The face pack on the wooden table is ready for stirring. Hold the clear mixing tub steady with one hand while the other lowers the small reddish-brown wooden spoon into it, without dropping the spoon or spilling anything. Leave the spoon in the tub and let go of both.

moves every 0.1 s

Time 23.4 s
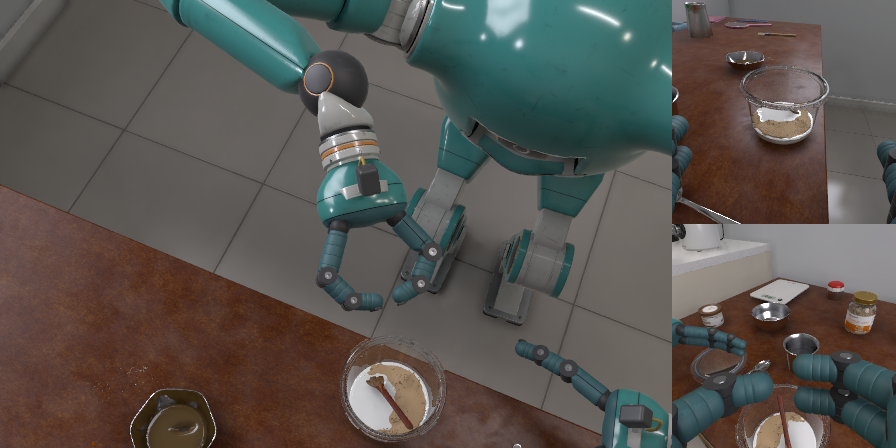C563 R518681318523532408403498475012t500484629i512513630m488513630e454673427 L554710299408530524526500597126t500575646i512426647m488426647e666726317

hold
hold
hold
hold
hold
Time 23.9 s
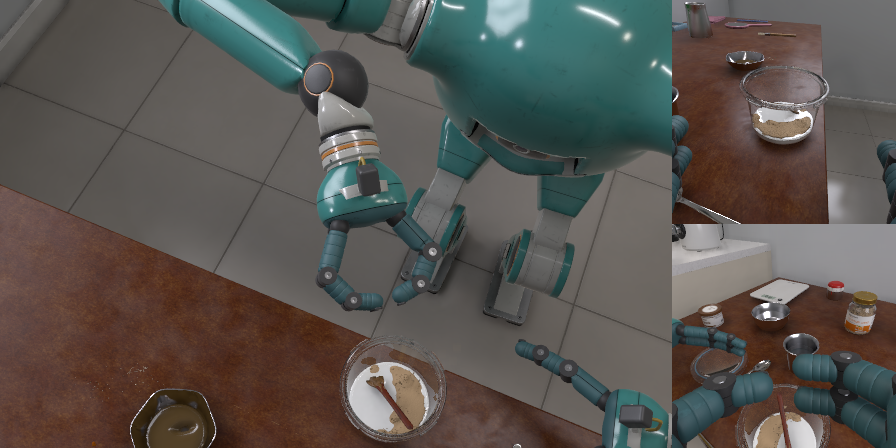C563 R518681318523532408403498475012t500484629i512513630m488513630e454673427 L554710299408530524526500597126t500575646i512426647m488426647e666726317

hold
hold
hold
hold
hold
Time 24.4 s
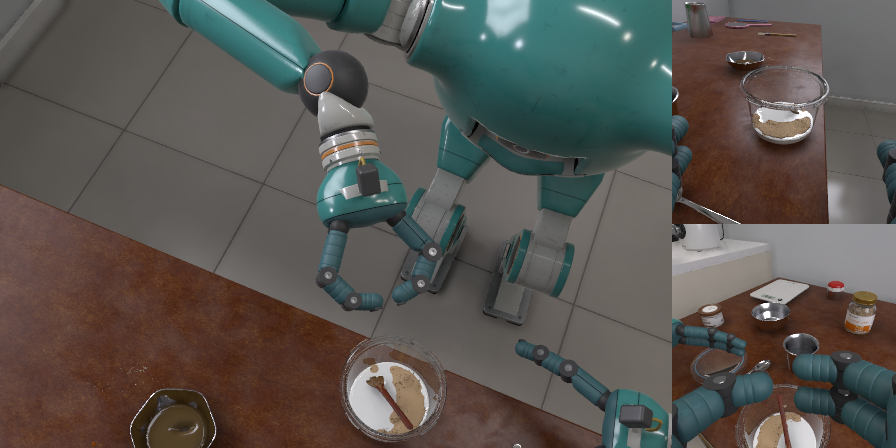C563 R518681318523532408403498475012t500484629i512513630m488513630e454673427 L554710299408530524526500597126t500575646i512426647m488426647e666726317

hold
hold
hold
hold
hold
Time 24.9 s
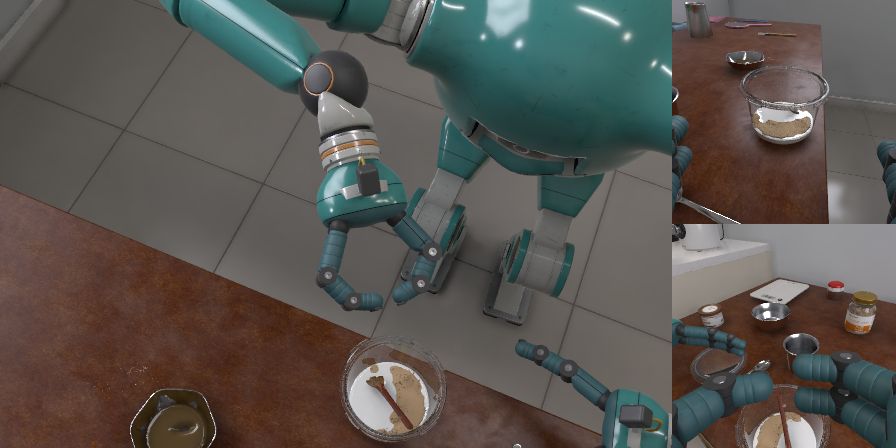C563 R518681318523532408403498475012t500484629i512513630m488513630e454673427 L554710299408530524526500597126t500575646i512426647m488426647e666726317

done
